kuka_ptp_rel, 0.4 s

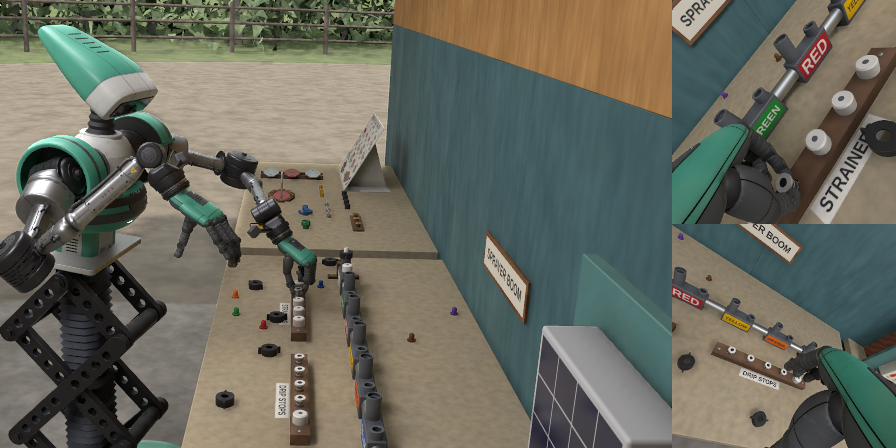R joints 28 66 11 116 67 -97 19, 449 -393 1123, 0 0 -100, 100 0 0, 96, tips 15 -12 123, 21 106 124, 4 106 125, -13 107 122, -28 104 102. L joints 76 39 -86 104 41 -65 62, 532 62 890, 1 0 -100, -98 20 -1, 3, tips 15 -33 124, 16 -58 126, 6 -43 73, -10 -40 65, -21 -39 58. Torso joints 279. Base. Camera 962 -1809 1632, -17 94 -28, 98 19 4

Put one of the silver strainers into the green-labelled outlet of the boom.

L: PTP_REL {A1 0.37, A2 0.06, A3 0.28, A4 0.23, A5 0.50, A6 -0.42, A7 -0.22}
L: GRIP(0.0)
L: SET_thumb({thumb_x 0.0, thumb_y -2.8, thumb_z -0.4})
L: SET_index({index_x 0.1, index_y 1.2, index_z 0.2})
L: SET_middle({middle_x 0.1, middle_y -0.2, middle_z -2.5})
L: SET_ring({ring_x 0.1, ring_y 0.0, ring_z -2.5})
L: SET_little({little_x 0.1, little_y -0.5, little_z -2.5})
